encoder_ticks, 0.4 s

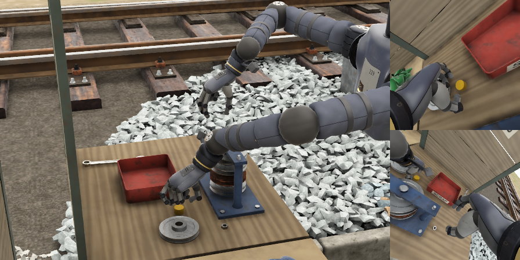R joints 101 51 -102 118 61 -65 64, 534 -163 208, 0 0 -100, 98 19 0, 50, tips 15 15 124, 23 79 125, 6 79 125, -10 40 66, -21 39 60. L joints 86 17 -117 75 51 -56 94, 660 87 29, 0 -1 -100, -98 -22 0, 29, tips 15 -17 107, 16 -78 108, 6 -43 69, -10 -42 59, -22 -40 54. Torso joints 718. Base. Camera 714 1506 929, -6 -90 -42, -100 7 -1
3197,2628,884,3390,2742,1314,2781,50,15,15,124,23,79,125,6,79,125,-10,40,66,-21,39,60,3030,2238,715,2896,2630,1416,3112,29,15,-17,107,16,-78,108,6,-43,69,-10,-42,59,-22,-40,54,718,0,0,2048

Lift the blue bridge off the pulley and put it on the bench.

3189,2504,904,3381,2726,1255,2887,32,16,22,124,23,74,125,6,74,125,-10,40,65,-21,39,58,3113,2400,730,3169,2581,1293,3325,30,15,-16,107,16,-77,108,6,-44,74,-10,-40,65,-21,-39,57,719,0,0,2048
